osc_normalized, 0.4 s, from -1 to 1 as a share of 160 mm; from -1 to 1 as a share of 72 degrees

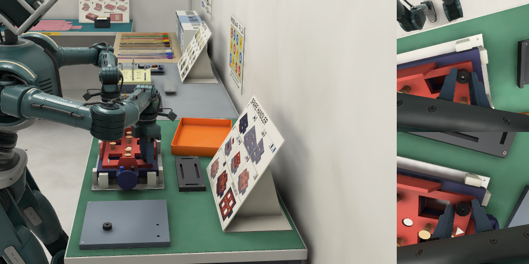R 428 -73 72, 0 -1 -100, 44 -90 1, 32. L 308 155 73, 1 -1 -100, 44 90 0, 22. Base. Camera 427 -1732 763, 9 94 -34, 100 -9 2

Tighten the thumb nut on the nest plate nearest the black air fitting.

[0.000, -0.001, -0.002, -0.002, 0.000, 0.163, 0.41, 0.000, 0.000, 0.000, 0.000, 0.000, 0.000, 1.00, 0.000, 0.000, 0.000]
